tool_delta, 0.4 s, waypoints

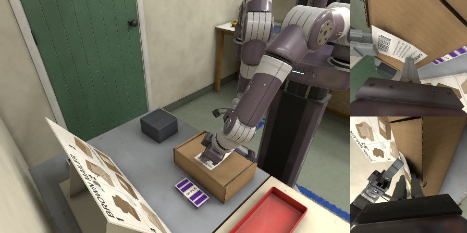R 152 546 616, -47 36 -81, 28 93 25, 16. L 82 550 559, -30 85 44, -50 25 -83, 0. Base. Camera 643, -2 57 82, 100 3 0

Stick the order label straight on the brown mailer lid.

R499501495500500500503 L503501505500500500500 B500500500
